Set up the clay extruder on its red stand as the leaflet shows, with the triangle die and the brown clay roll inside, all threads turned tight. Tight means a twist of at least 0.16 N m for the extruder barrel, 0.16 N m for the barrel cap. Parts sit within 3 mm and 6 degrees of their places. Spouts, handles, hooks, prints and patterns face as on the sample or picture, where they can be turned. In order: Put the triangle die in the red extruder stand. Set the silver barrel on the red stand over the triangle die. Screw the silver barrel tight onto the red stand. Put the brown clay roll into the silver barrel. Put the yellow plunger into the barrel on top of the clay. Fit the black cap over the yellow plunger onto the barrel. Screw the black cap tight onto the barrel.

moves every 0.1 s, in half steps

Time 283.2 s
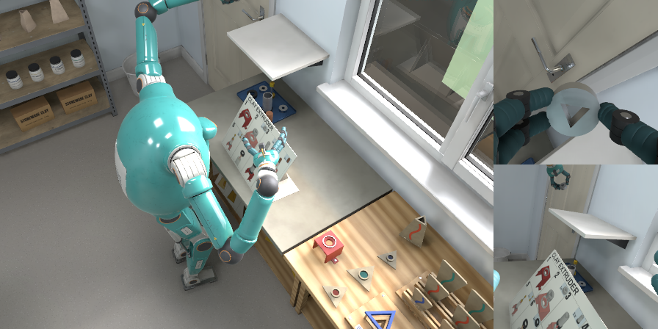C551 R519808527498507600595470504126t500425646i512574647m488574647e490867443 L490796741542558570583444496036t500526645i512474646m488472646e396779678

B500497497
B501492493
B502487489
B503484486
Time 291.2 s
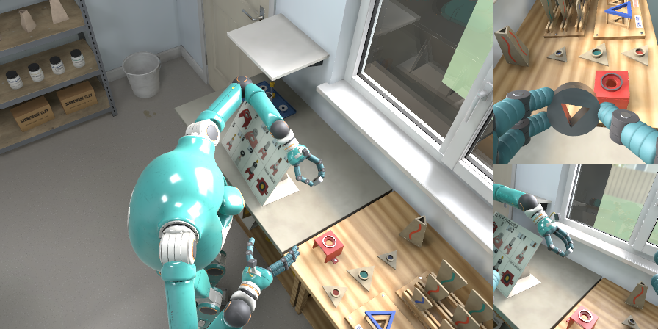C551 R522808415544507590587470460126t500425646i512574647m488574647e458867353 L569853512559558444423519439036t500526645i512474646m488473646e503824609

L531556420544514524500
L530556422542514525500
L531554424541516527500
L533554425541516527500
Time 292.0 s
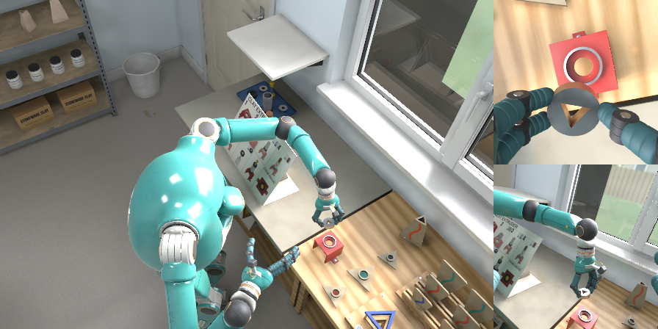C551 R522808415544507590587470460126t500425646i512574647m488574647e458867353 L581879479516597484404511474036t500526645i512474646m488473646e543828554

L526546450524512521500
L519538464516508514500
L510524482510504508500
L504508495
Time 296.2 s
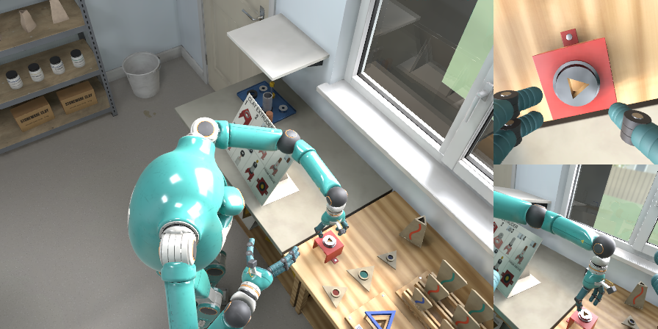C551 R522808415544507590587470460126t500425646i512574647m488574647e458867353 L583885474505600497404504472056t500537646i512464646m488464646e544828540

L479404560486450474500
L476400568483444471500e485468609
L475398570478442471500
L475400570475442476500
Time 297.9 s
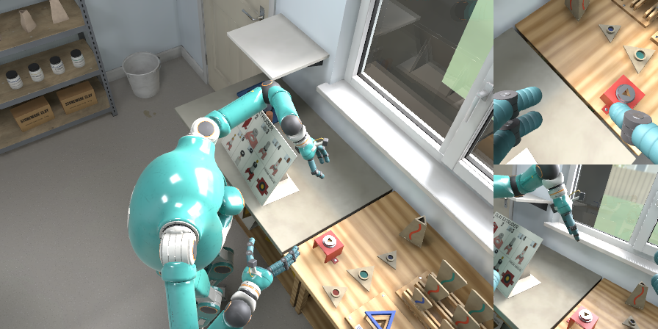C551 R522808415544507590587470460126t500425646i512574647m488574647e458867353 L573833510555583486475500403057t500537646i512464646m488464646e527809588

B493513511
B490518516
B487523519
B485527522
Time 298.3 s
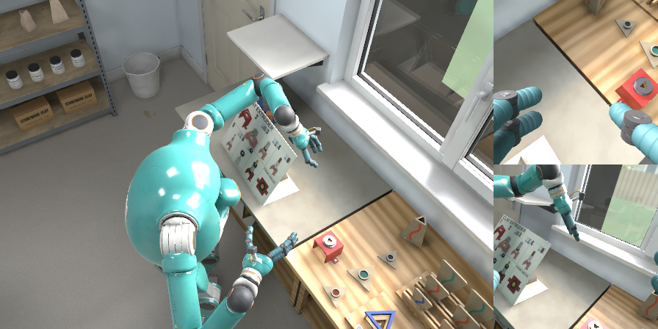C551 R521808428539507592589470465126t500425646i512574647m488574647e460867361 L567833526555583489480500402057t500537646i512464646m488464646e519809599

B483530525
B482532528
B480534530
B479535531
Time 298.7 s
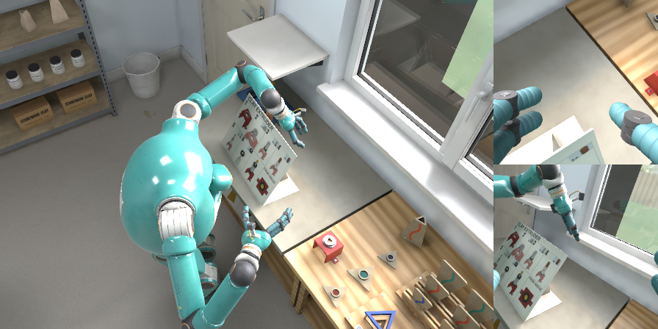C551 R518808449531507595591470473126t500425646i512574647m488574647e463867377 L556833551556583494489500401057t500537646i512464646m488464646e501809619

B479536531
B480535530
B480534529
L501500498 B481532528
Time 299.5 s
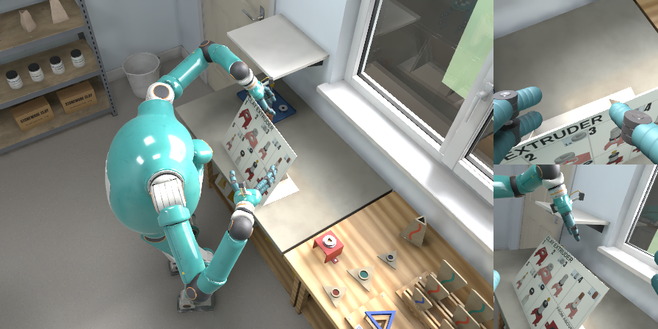C551 R507808487516507599595470487126t500425646i512574647m488574647e464867408 L528833593557582502504500400057t500537646i512464646m488464646e463809653

B493514511
B496508507
hold
hold
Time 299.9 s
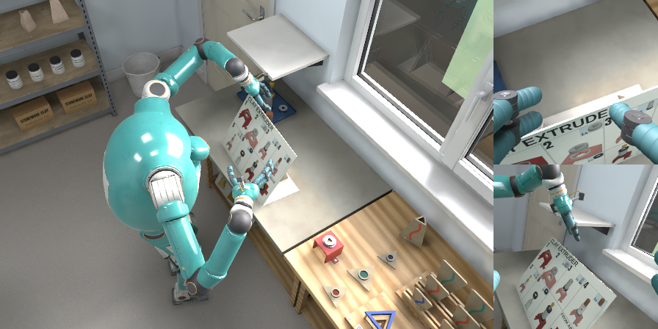C551 R506808491514507599595470489126t500425646i512574647m488574647e464867412 L525833597556582503506500400057t500537646i512464646m488464646e457809657

hold
hold
hold
L492500524499494502500
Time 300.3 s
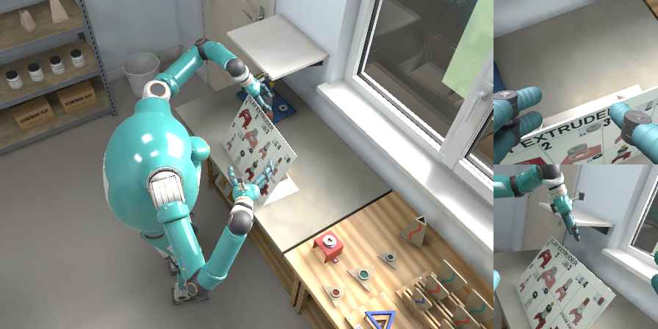C551 R506808491514507599595470489126t500425646i512574647m488574647e464867412 L525833597556582504506500400057t500537646i512464646m488464646e457809657

L483500548498488506500
L474494573496482512500
L465486592493476515500
L455486601498478516500
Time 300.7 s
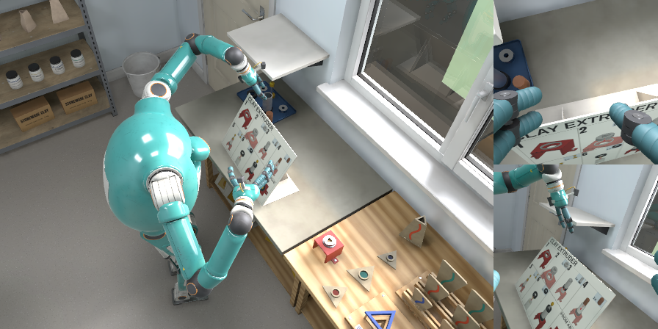C551 R506808491514507599595470489126t500425646i512574647m488574647e464867412 L519831615548587509522498402057t500537646i512464646m488464646e447807662

L448494604505486516500
L443510600512492514500
L440526595514492508500
L446544590507470498500
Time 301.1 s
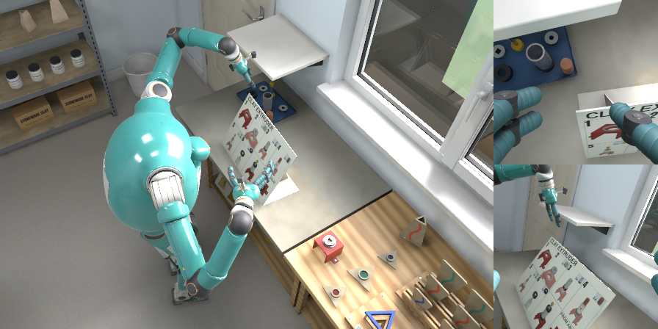C551 R506808491514507599595470489126t500425646i512574647m488574647e464867412 L506835637540590519530507405057t500537646i512464646m488464646e428803668

L461554584495444486500
L475558572485426476500
L486558560480418467500
L497560553478418463500
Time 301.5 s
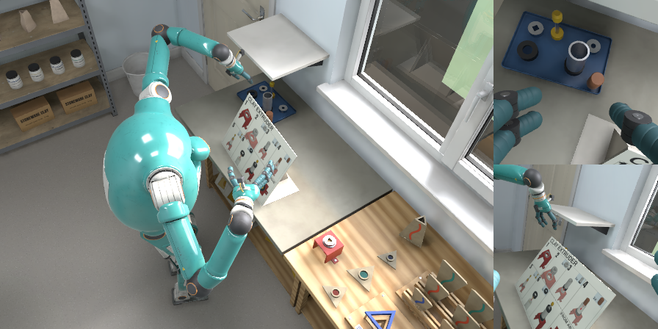C551 R506808491514507599595470489126t500425646i512574647m488574647e464867412 L501848652542585532576487436057t500537646i512464646m488464646e412800669

L505566552475422460500
L515578552476432459500
L527588551482450464500
L539586538496490482500
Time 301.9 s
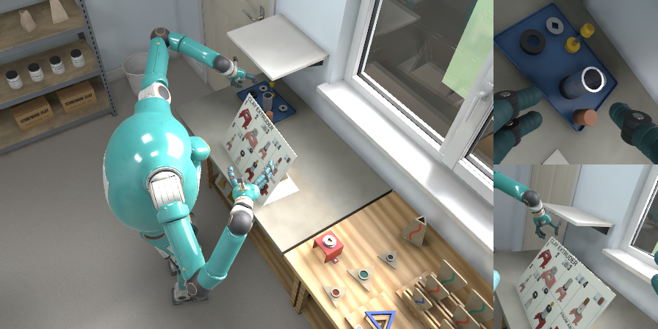C551 R506808491514507599595470489126t500425646i512574647m488574647e464867412 L506865663548579540588459477057t500537646i512464646m488464646e410805670

L546574523513528503500
L546560513528554516500e528536504
L545548504535570524500e523524503
L540538500538574526500e522520501
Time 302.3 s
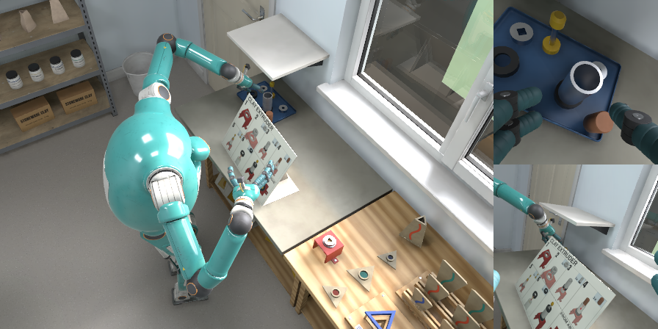C551 R506808491514507599595470489126t500425646i512574647m488574647e464867412 L516878665553578533572478435057t500537646i512464646m488464646e415813671

L533534500537568524500e520518500
L526524502531552516500
L516518505520536510500
L508512503510520507500
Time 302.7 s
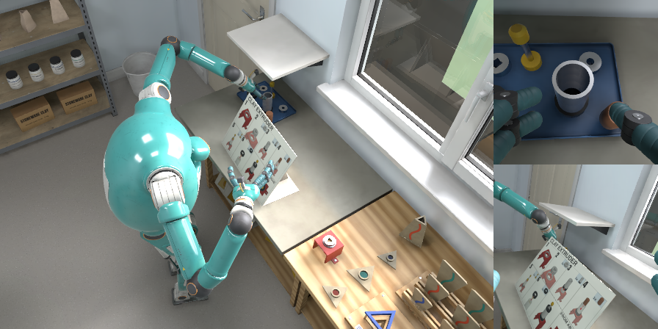C551 R506808491514507599595470489126t500425646i512574647m488574647e464867412 L521883666556578529546500411057t500537646i512464646m488464646e419816671

hold
hold
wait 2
L508514509
L516532515500498497500
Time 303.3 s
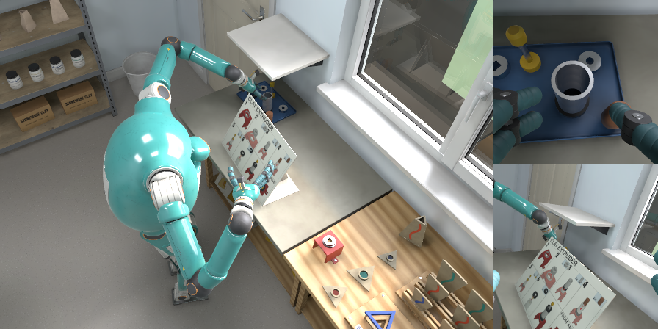C551 R506808491514507599595470489126t500425646i512574647m488574647e464867412 L521884666556578528545500411057t500537646i512464646m488464646e420817671

L522544517
L522548514500500500500
L523548513
L523548513t500496500i500504500m500504500
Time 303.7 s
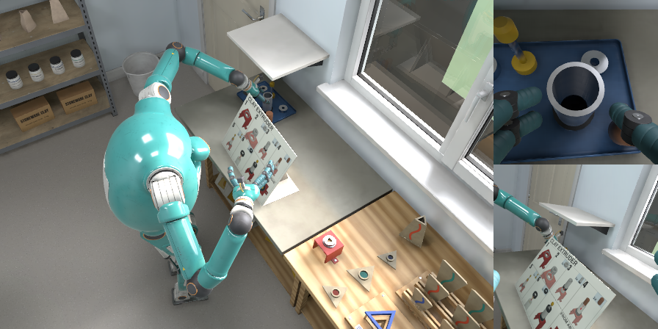C551 R506808491514507599595470489126t500425646i512574647m488574647e464867412 L526894669556578528545500411057t500537646i512464646m488464646e424825670

L521540511t500496499i500503500m500503500
L517530508t500487498i500509499m500509499
L509516505t500497500i500502500m500502500
L502506501t500490498i500508499m500508499
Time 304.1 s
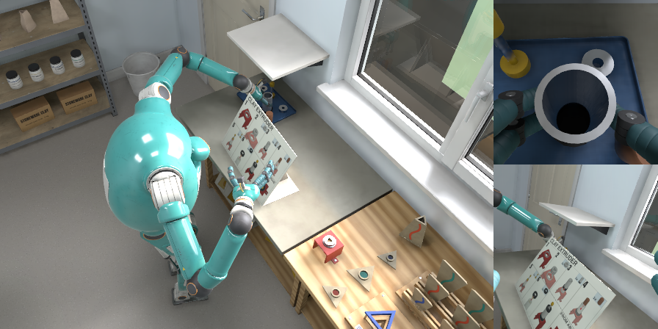C551 R506808491514507599595470489126t500425646i512574647m488574647e464867412 L530901671556578528545500411044t500530645i512469646m488469646e428830669

Lt500504501i500499501m500499501
Lt500497500i500503500m500502500
Lt500486497i500510498m500510498
Lt500474491i500519495m500519495
Lt500472489i500521494m500521494
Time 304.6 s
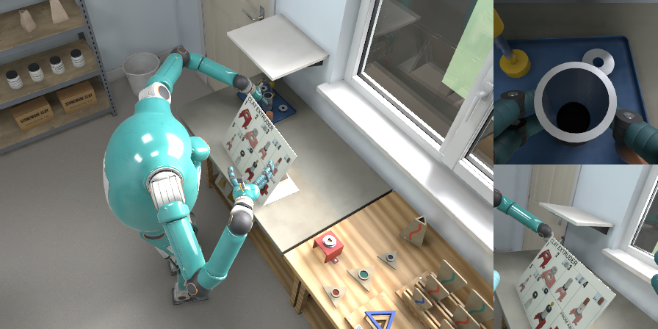C551 R506808491514507599595470489126t500425646i512574647m488574647e464867412 L530901671556578528545500411042t500529645i512470646m488470646e428830669

L500500500t500472489i500523493m500522494
Lt500473490
Lm500523494
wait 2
L493482500500498497500
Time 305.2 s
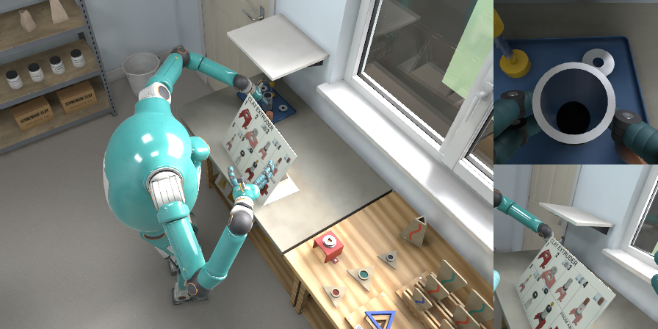C551 R506808491514507599595470489126t500425646i512574647m488574647e464867412 L530901671556578529545500411040t500528645i512470646m488470646e428830669

L478460499498494493500
L452440496495488486500
L426430491492482481500
L419418483489480481500
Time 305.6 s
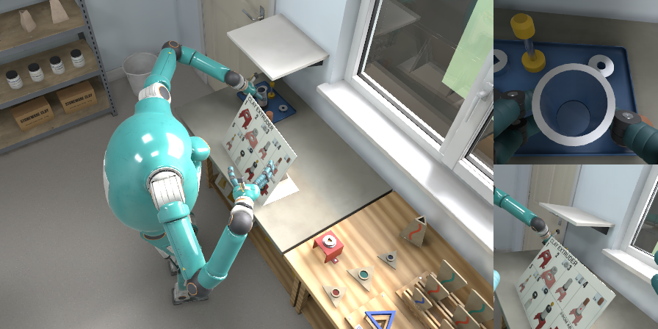C551 R506808491514507599595470489126t500425646i512574647m488574647e464867412 L522892671560574531551494414040t500528645i512470646m488470646e416821671

L423406476485482486500
L436404471485486493500
L449404468484488501500
L460402467486492505500
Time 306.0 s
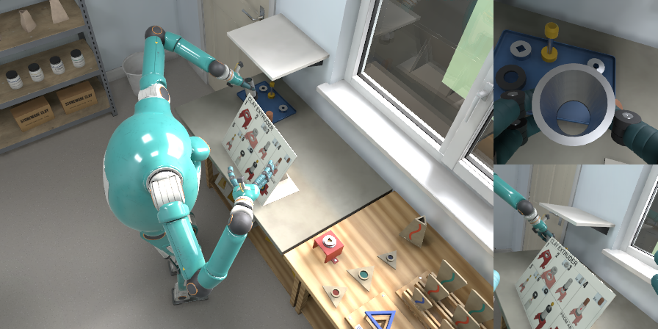C551 R506808491514507599595470489126t500425646i512574647m488574647e464867412 L507872666562572531561481423040t500528645i512470646m488470646e403799668

L466398466487494507500
L471390462487498513500
L479382459489504514500
L489380456492514517500
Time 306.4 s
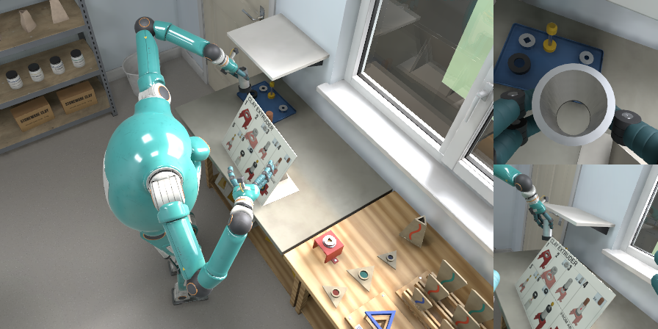C551 R506808491514507599595470489126t500425646i512574647m488574647e464867412 L499850658555579526565479427040t500528645i512470646m488470646e396786663

L497380455498522519500
L513382454507540520500e567552531
L529384452515558519500e603566536
L547394443525574514500e630552522
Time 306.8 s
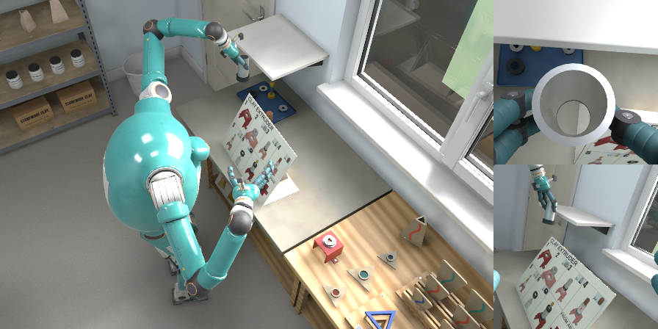C551 R506808491514507599595470489126t500425646i512574647m488574647e464867412 L501821647548586515544492410040t500528645i512470646m488470646e408794667

L555408431531582506500
L547434413525568497500
L533456394513546490500
L523482384500520487500
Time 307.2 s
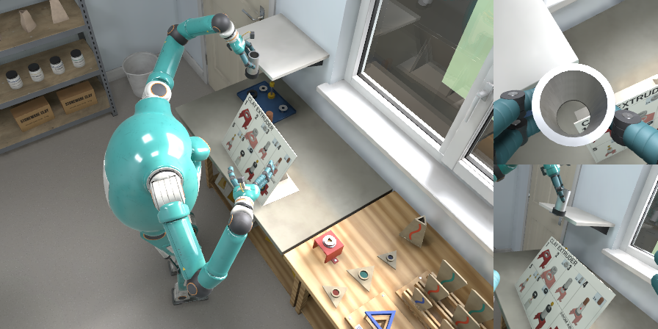C551 R506808491514507599595470489126t500425646i512574647m488574647e464867412 L511806628554584505496508400040t500528645i512470646m488470646e431798666

L523500379491502485500
L533516379487494487500
L545526383487496490500
L555530396492498494500
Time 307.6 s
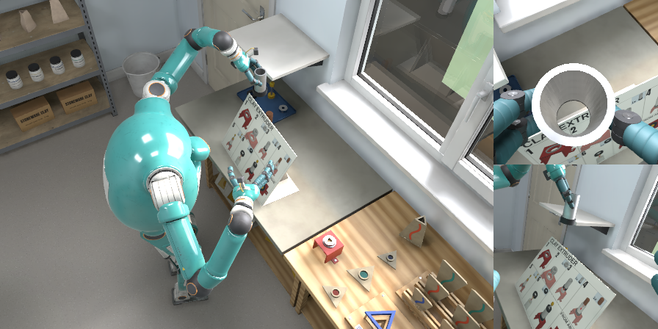C551 R506808491514507599595470489126t500425646i512574647m488574647e464867412 L518809602561579500497502400040t500528645i512470646m488470646e450800659

L558528408496500495500
L546516430498504496500
L529504452
L514498475
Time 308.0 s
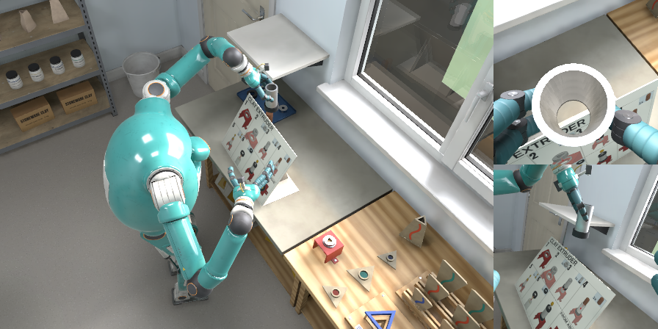C551 R506808491514507599595470489126t500425646i512574647m488574647e464867412 L528813586563577498496500400040t500528645i512470646m488470646e465801650

hold
hold
L499500502
B500499500
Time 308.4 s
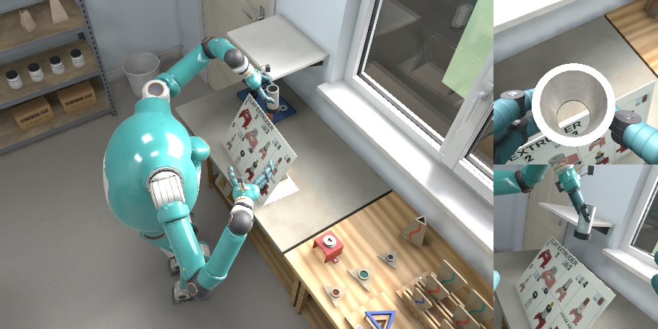C551 R506808491514507599595470489126t500425646i512574647m488574647e464867412 L528813585563577498496500400040t500528645i512470646m488470646e466801649

B501497499
B503493497
B505488495
B507483493
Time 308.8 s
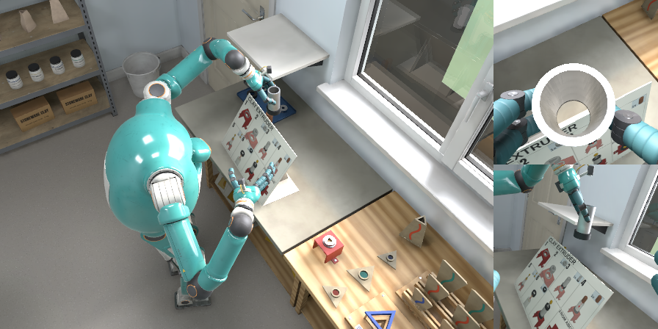C551 R507808488515507599595470488126t500425646i512574647m488574647e465867409 L530813582563577497495500400040t500528645i512470646m488470646e468801646

B509478491
B511474490
B512471489
B513468487
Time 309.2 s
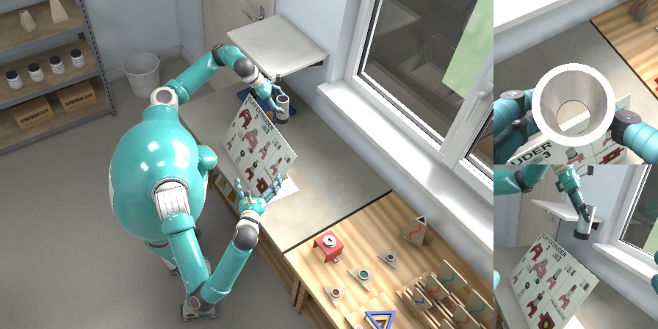C551 R512808477517507598594470486126t500425646i512574647m488574647e468867398 L537813571563577495493500400040t500528645i512470646m488470646e479801635

B514466486
B514464486
B515463486
B515463486
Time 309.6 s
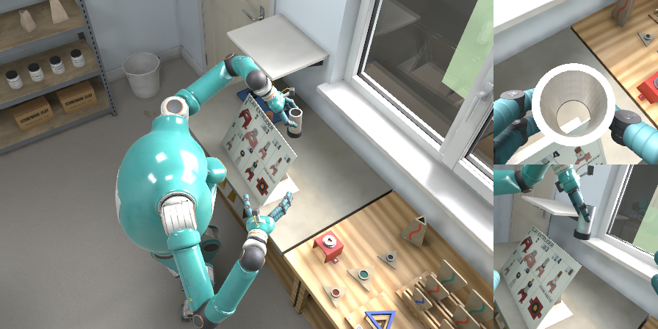C551 R520808458522507597594470481126t500425646i512574647m488574647e472867382 L550813550563577492488500401040t500528645i512470646m488470646e493801618

B514464485
B514466486
B513467487
B512470488
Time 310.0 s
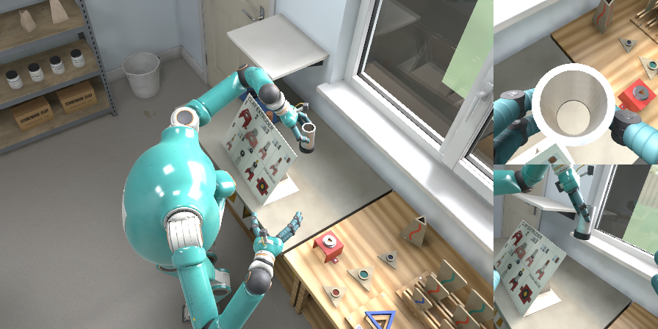C551 R526808440526507596593470477126t500425646i512574647m488574647e475867367 L560813531562577490484500401040t500528645i512470646m488470646e506801602

B511473489
B510477491
B508481493
B506486494
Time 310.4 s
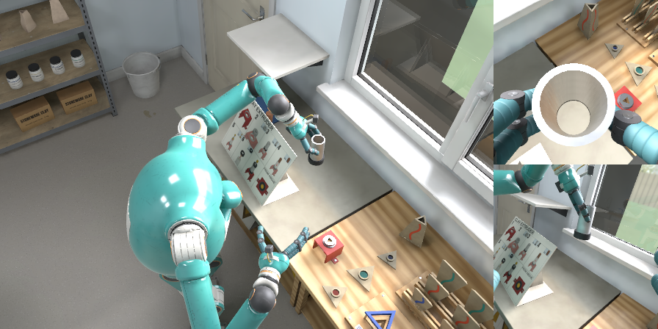C551 R530808428528507596592470475126t500425646i512574647m488574647e477867356 L566813518562577488481500402040t500528645i512470646m488470646e515801590

B503491496
hold
hold
hold
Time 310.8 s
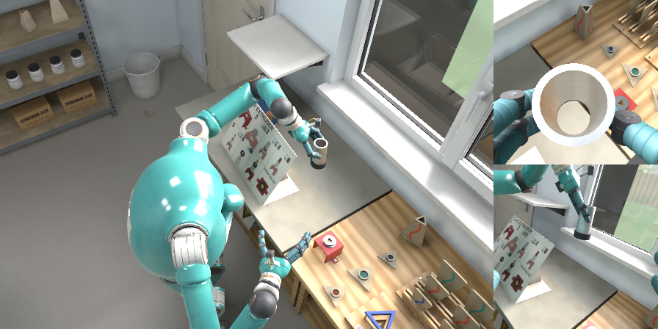C551 R531808424529507595592470474126t500425646i512574647m488574647e477867354 L568813514562577488480500402040t500528645i512470646m488470646e516801587

hold
hold
hold
hold
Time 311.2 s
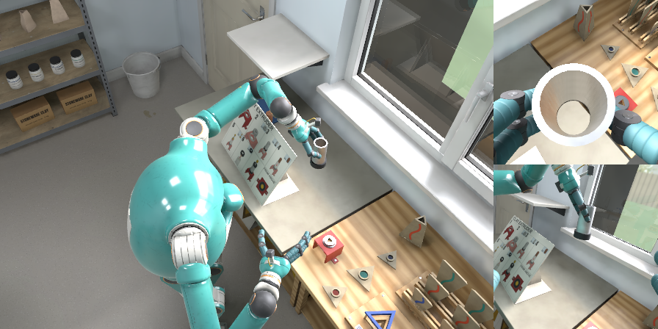C551 R531808425529507595592470474126t500425646i512574647m488574647e477867354 L568813515562577487480500402040t500528645i512470646m488470646e516801587

hold
L506520485499498502500
L513544464499496502500
L522570443498492504500
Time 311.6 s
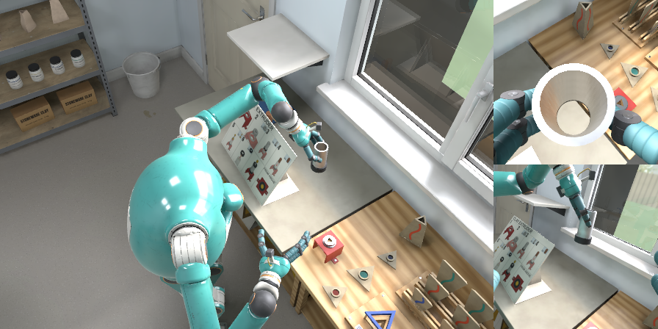C551 R531808425529507595592470474126t500425646i512574647m488574647e477867354 L569818511562578488482499402040t500528645i512470646m488470646e519803585

L526582432497490505500
L528592424497490505500
L530594420497490505500
L528594419498488504500
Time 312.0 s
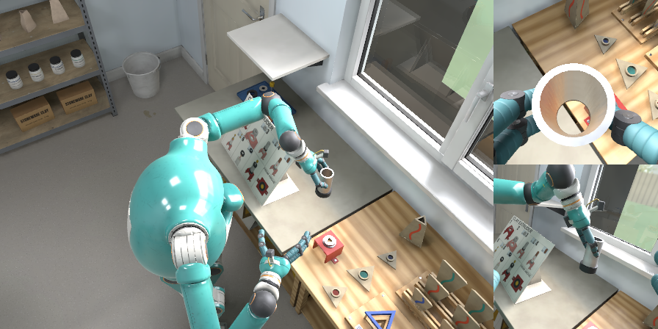C551 R531808425529507595592470474126t500425646i512574647m488574647e477867354 L575837495559580491490497401040t500528645i512470646m488470646e528812571

L528594419499488502500
L527596421501488498500
L525600425503488495500
L520600434502490492500
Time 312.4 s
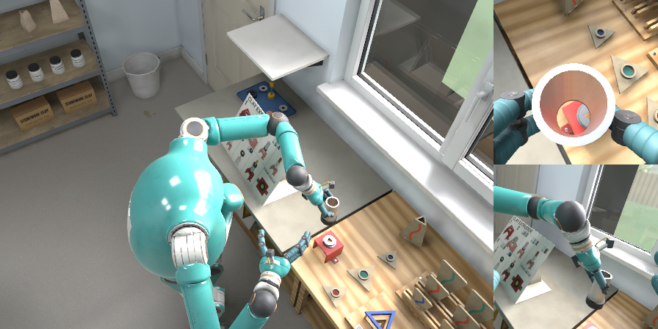C551 R531808425529507595592470474126t500425646i512574647m488574647e477867354 L580859478560580498499498400040t500528645i512470646m488470646e534822553

L516596445504492493500
L510576465503494495500
L505552482
L503528495
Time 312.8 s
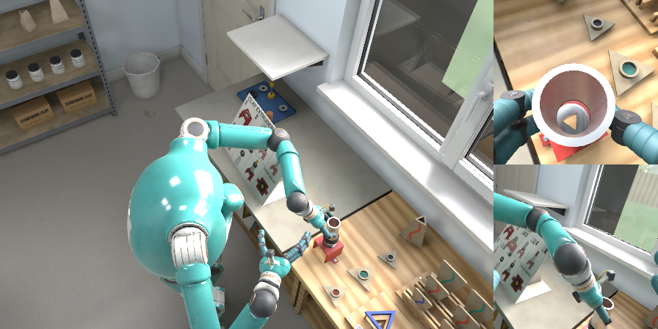C551 R531808425529507595592470474126t500425646i512574647m488574647e477867354 L583875469563578502504500400040t500528645i512470646m488470646e534830543

hold
hold
hold
L501508507496498503500
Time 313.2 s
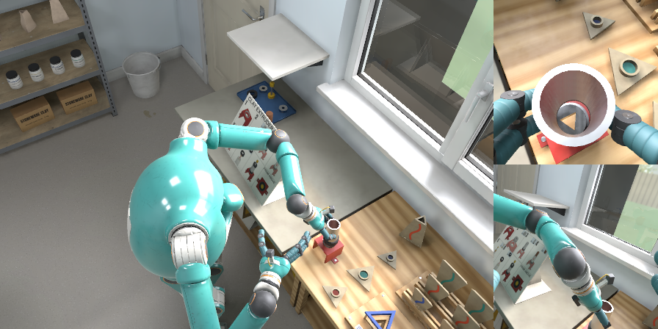C551 R531808425529507595592470474126t500425646i512574647m488574647e477867354 L583877469563578502504499400040t500528645i512470646m488470646e534831543

L501518514490496506500
L501520519486500504500
L499516518488504501500
L499512511493502501500
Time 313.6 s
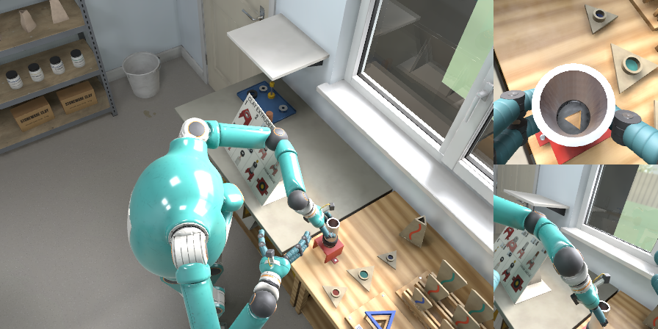C551 R531808425529507595592470474126t500425646i512574647m488574647e477867354 L583881473561579496504491400040t500528645i512470646m488470646e533835549

L499508502
L499504493
L500504491
L500502491507500499500
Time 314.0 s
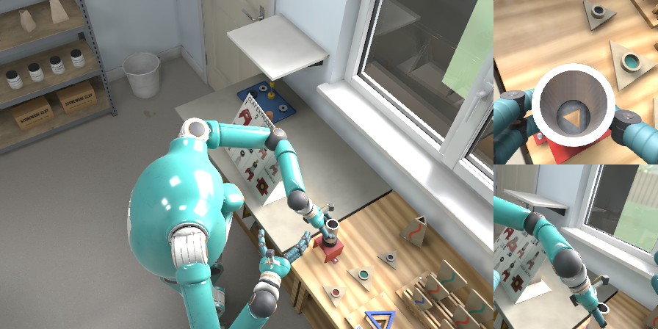C551 R531808425529507595592470474126t500425646i512574647m488574647e477867354 L583882472560579495504490401040t500528645i512470646m488470646e532836549

L500500491512500499500
L500502491513500500500
L501504494513500500500
L498502495
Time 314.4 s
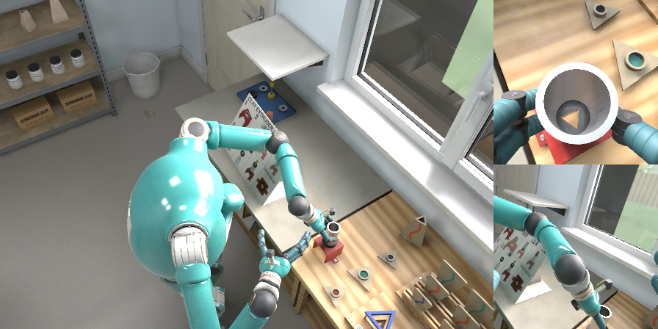C551 R531808425529507595592470474126t500425646i512574647m488574647e477867354 L584883470561579502504500400040t500528645i512471646m488471646e533834543

hold
hold
L497502501t500486496i500512497m500511497
L498502499500496500500t500499500i500500501m500501500
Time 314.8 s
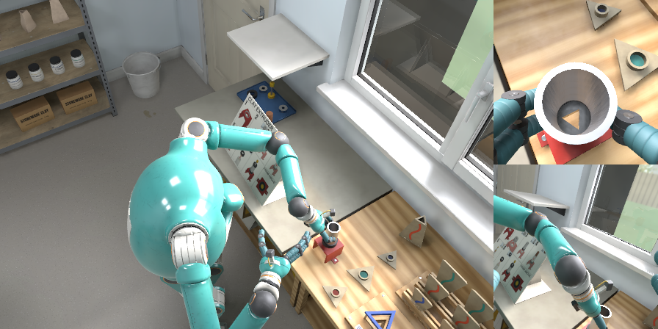C551 R531808425529507595592470474126t500425646i512574647m488574647e477867354 L583883470561579503504500400041t500529645i512471646m488471646e533834542

L498502499500482500500t500501500i500498500m500499500
L499502497499466502500t500503500i500497500m500497500
L502500496498452504500t500503500i500497500m500496500e501494439
L505498496498444504500t500507500i500494500m500494500e502470428
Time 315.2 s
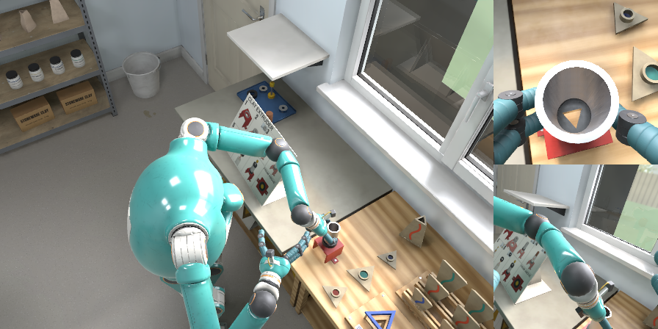C551 R531808425529507595592470474126t500425646i512574647m488574647e477867354 L583883470556581519532500405048t500533645i512467647m488468646e534834534

L505496496497440505500t500507500i500496500m500495500e498464424
L505494496494438506500t500505500i500497500
L504494497492438507500t500502500
L505496498489438508500i500499500
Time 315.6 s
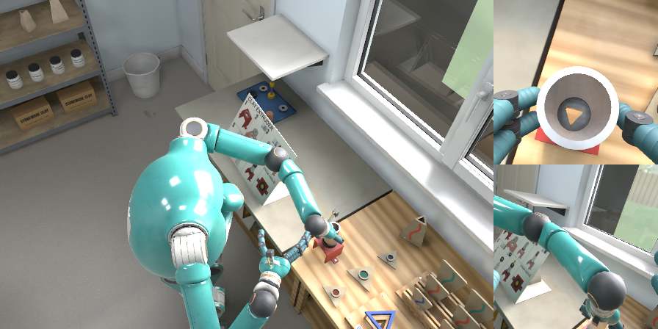C551 R531808425529507595592470474126t500425646i512574647m488574647e477867354 L584882470537585538571500430057t500538645i512464647m488464646e532829518

L507494499486436508500
L506494501486436508500
L504494500488446505500
L504496502487458502500
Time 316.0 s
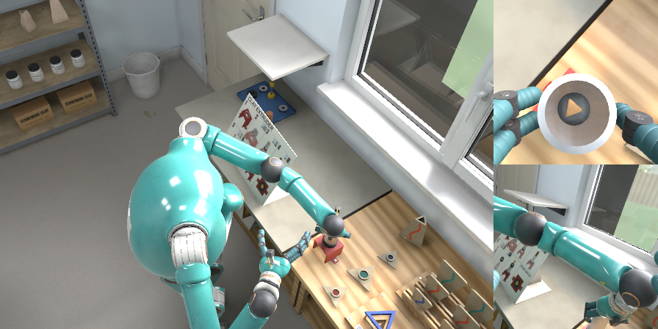C551 R531808425529507595592470474126t500425646i512574647m488574647e477867354 L584882469516589542593500463057t500538645i512464647m488464646e527825503

L504496502487464502500
L504496505488462501500
L500498504493470501500
hold
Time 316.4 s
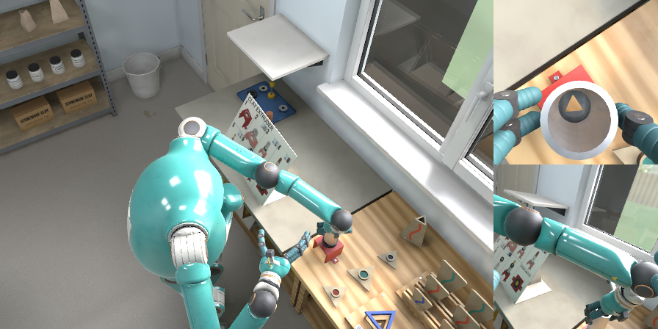C551 R531808425529507595592470474126t500425646i512574647m488574647e477867354 L584881470504593538599500490057t500538645i512464647m488464646e522821493

L501500503500498500500
hold
hold
hold
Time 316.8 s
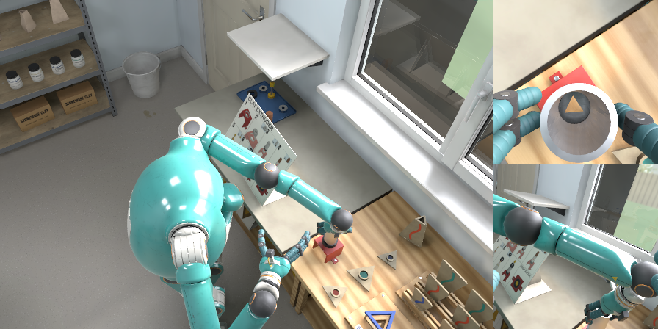C551 R531808425529507595592470474126t500425646i512574647m488574647e477867354 L584881470504593538599500490057t500538645i512464647m488464646e522821493

L502498501491488500500e518502530
L502496501479474500500
L503496504470462500500
L503494504467452498500
